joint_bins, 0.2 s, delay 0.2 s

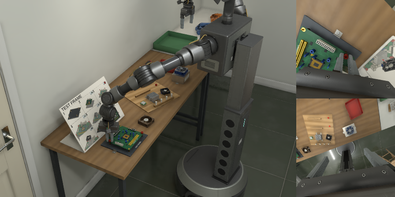R joints 154 11 -121 121 -42 45 -158, 377 -90 489, 0 0 -100, 0 -100 0, 110. L joints 73 70 -124 49 -45 26 21, 358 758 45, 0 -1 -100, 87 49 0, 14. Torso joints 856. Base. Camera -740 1876 1400, 49 -67 -56, -80 -59 1

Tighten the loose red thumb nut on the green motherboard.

128 128 128 128 128 128 128 255 128 128 128 128 128 128 128 17 128 128 128 128
